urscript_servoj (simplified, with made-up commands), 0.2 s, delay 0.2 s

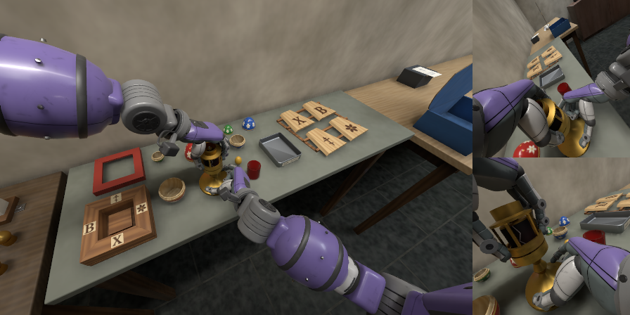R joints 33 24 -45 119 -21 -58 113, 486 -8 834, 47 66 -59, 82 -57 1, 47, tips 23 5 124, 19 90 125, 6 44 73, -10 41 65. L joints 137 30 -125 108 90 -26 15, 486 0 930, 0 0 -100, -46 89 0, 50, tips 16 -14 124, 21 -79 125, 4 -80 126, -13 -72 121. Torso joints 416. Base. Head -10 49. Camera 168 -13 1294, 65 -11 -75, -17 -99 0
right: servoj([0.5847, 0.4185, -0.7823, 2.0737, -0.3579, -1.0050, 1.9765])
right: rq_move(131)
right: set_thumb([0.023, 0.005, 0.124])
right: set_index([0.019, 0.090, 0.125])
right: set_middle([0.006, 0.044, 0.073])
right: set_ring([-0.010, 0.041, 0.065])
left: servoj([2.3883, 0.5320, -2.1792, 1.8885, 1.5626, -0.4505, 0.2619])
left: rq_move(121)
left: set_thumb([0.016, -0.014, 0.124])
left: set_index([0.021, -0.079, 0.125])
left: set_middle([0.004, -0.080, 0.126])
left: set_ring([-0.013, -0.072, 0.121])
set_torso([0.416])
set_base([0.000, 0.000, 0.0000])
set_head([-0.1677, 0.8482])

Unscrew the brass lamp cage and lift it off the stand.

right: servoj([0.5850, 0.4177, -0.7857, 2.0592, -0.3488, -1.0100, 1.9733])
right: rq_move(141)
right: set_thumb([0.015, 0.008, 0.124])
right: set_index([0.015, 0.087, 0.125])
right: set_middle([0.006, 0.044, 0.072])
left: servoj([2.3324, 0.5159, -2.0767, 2.0232, 0.9772, -0.8012, 1.2348])
left: rq_move(160)
left: set_thumb([0.018, -0.050, 0.115])
left: set_index([0.020, -0.058, 0.121])
left: set_middle([0.004, -0.065, 0.122])
left: set_ring([-0.012, -0.069, 0.121])
